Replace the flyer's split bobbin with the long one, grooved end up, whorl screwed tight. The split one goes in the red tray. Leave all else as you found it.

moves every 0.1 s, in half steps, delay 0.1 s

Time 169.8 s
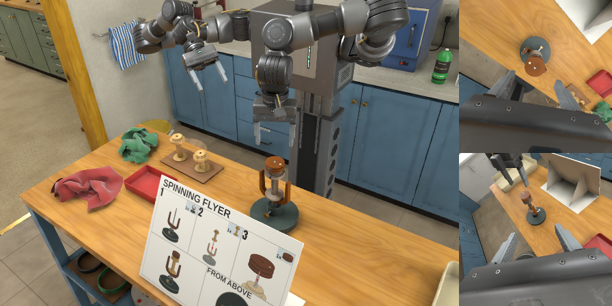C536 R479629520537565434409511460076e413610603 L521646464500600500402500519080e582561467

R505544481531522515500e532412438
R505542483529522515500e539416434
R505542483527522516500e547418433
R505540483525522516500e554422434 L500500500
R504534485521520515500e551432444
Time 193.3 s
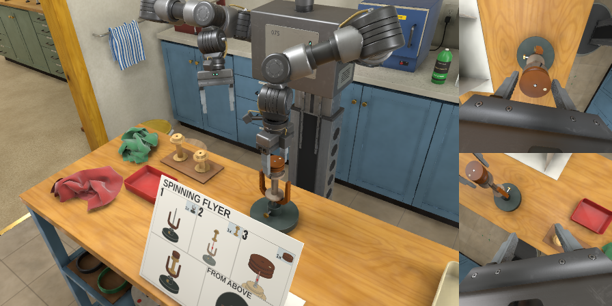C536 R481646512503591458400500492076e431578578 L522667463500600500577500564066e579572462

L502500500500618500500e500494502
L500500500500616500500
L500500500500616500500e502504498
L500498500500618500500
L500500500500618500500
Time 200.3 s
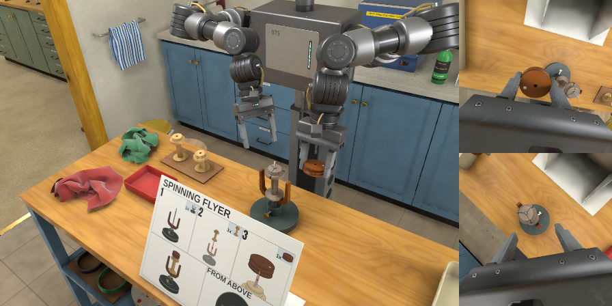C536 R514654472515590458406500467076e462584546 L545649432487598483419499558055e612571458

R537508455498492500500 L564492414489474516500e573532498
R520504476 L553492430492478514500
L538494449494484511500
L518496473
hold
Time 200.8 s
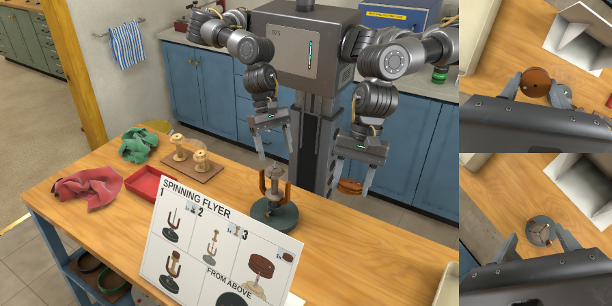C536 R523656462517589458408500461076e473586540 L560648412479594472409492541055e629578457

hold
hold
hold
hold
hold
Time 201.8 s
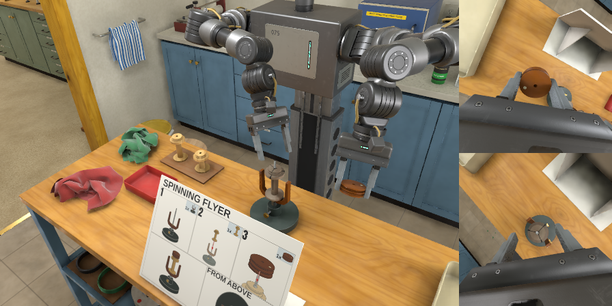C536 R522656462517589458408500462076e473586540 L560647411479593471409492540055e629579457

R498522500500500500496
R498546500
R498560500
R500560500
R500554502
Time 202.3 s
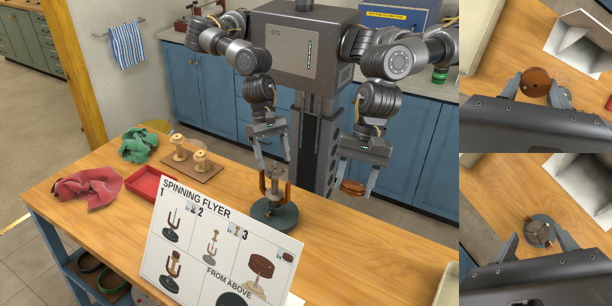C536 R522666462517589458408500462072e472591539 L560647411479593471409492540055e629579457

R500544502
R500526502
hold
hold
R500498500500500500460
R500498500500500500460
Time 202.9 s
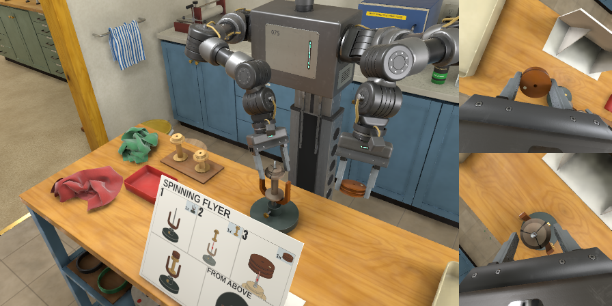C536 R522673463517589458408500462072e471598538 L560647411479593471409492540055e629579457

R500500500500500500460
R500500500500500500460
R498500500500500500490
R498500500500500500490
R500500500500500500490
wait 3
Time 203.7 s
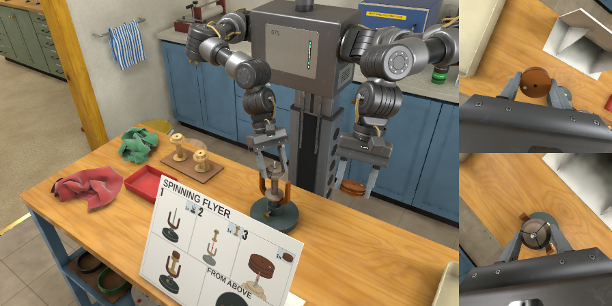C536 R522673462517589458408500462056e472597538 L560647411479593471409492540055e629579457

hold
R500478502
R500452502
R498422500
R500406500
R500394500
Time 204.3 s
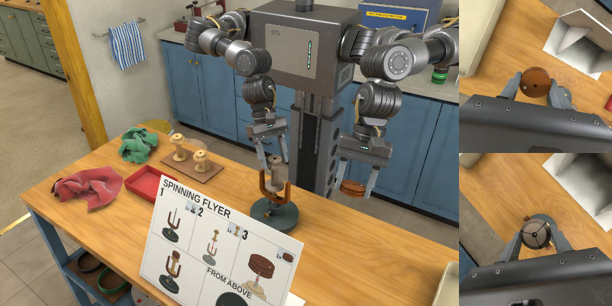C536 R522662462517589458408500462056e472592539 L560647411479593471409492540055e629579457

R500390502
R498390502
R489398504500502500500
R458434517500508500500
R423472534500516500500e442474538
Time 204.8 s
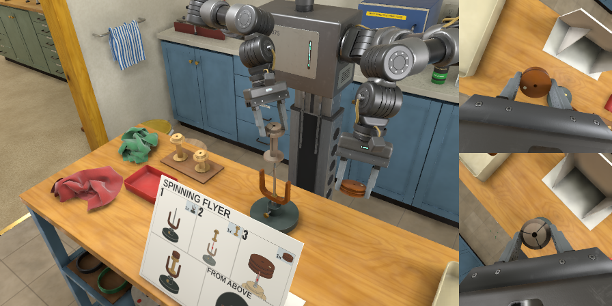C536 R520635463517589458407500463056e475575543 L560647411479593471409492540055e629579457

R398504542500522498500
R390520545500522498500
R392530545500522500500
R394530545502522502500
R398528546502522502500
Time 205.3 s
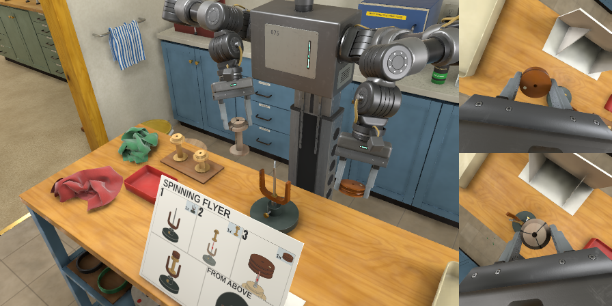C536 R494638474509589455402500481056e456574554 L560647411479593471409492540055e629578457

R396530546500524500500
R394530545500524500500
R392528545500522500500
R394528547500522500500
R394530547500522500500
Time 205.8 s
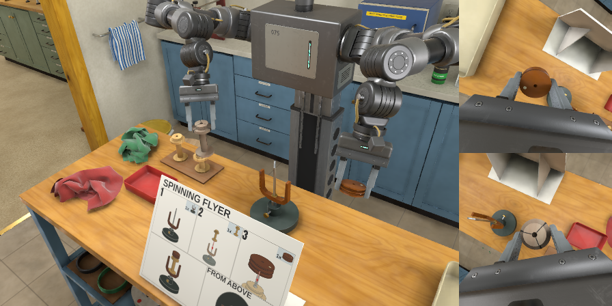C536 R466646485500589454400500501056e438580567 L560647411479593471409492540055e629578457

R396530546502522500500e455516556
R396528546502524500500
R396528544500524500500
R396534546500522502500
R398544544500520502500
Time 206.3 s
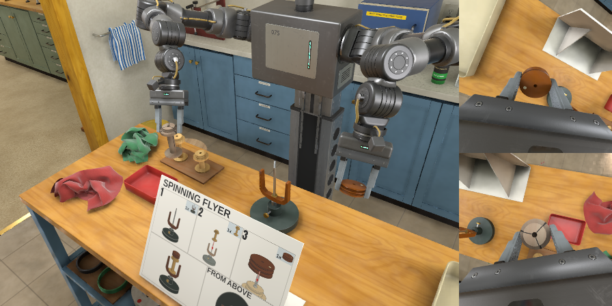C536 R439654497491589456402500522056e425585582 L560647411479593471409492540055e629578457

R406554541500518500500
R421564534500516500500
R436570529500512500500
R451576523498508500500
R461580519e487542518
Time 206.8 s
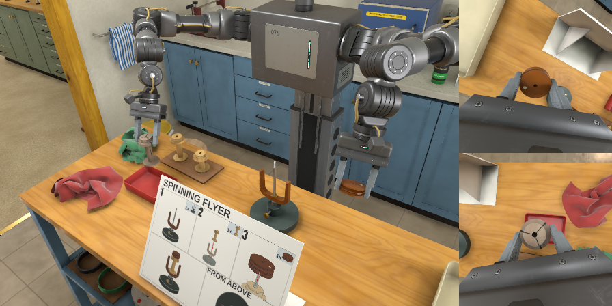C536 R418669505485589458406500535056e418596593 L560647411479593471409492540055e629578457

R474572513500502502500e492538512
R483558507e495532507
R492534503
R496512503
hold
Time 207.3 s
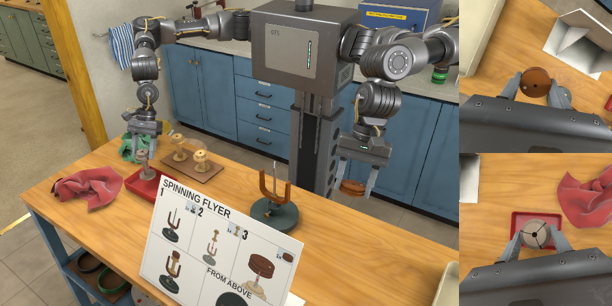C536 R413684508483589458407500536056e416605595 L560647411479593471409492540055e629578457

hold
hold
R502520500
R504542497
R504552497
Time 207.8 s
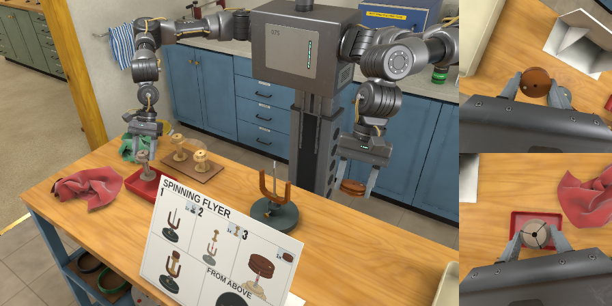C536 R413687508483589458407500536056e416606595 L560647411479593471409492540055e629578457

R502548498
R502536500
R502522500498500500520
R500510500
R500504500
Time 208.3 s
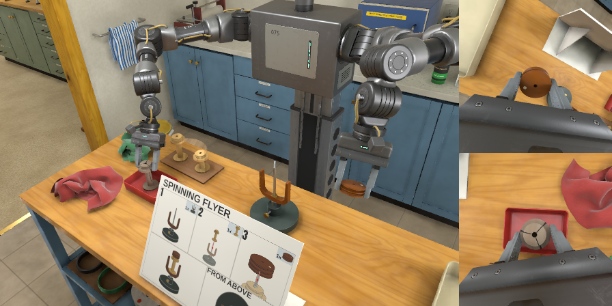C536 R413697507483589458407500536057e416613594 L560647411479593471409492540055e629578457

R500500500
hold
hold
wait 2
R500476500
R500450500
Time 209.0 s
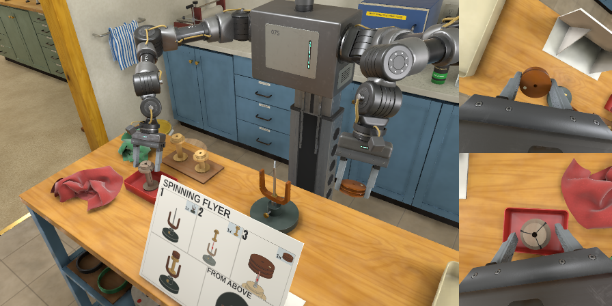C536 R413697507483589458407500536076e416613594 L560647411479593471409492540055e629578457

R500422502
R506412509
R520424531
R534450557500502500500e491462544
R544480578500504500500
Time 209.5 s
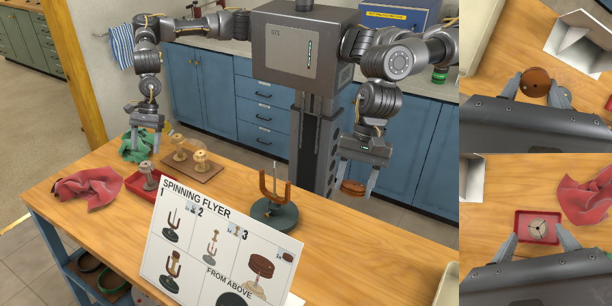C536 R416678511483589457407500536076e415603598 L560647411479593471409492540055e629578457

R550498587500504498500
R552508590500504498500
R554508590
R554508588500504500500
R551508585e497492543
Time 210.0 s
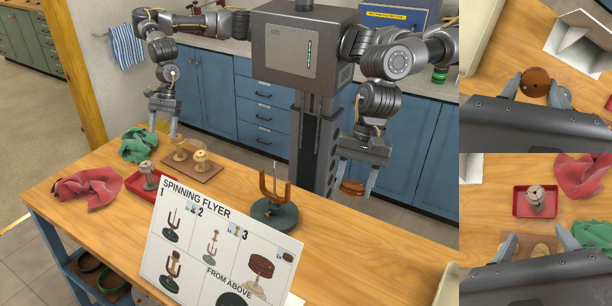C536 R429677534482588457408500539076e412601613 L560647411479593471409492540055e629578457

R543508570e499492531
R531506551502502500500
R517506528
R506504509
hold
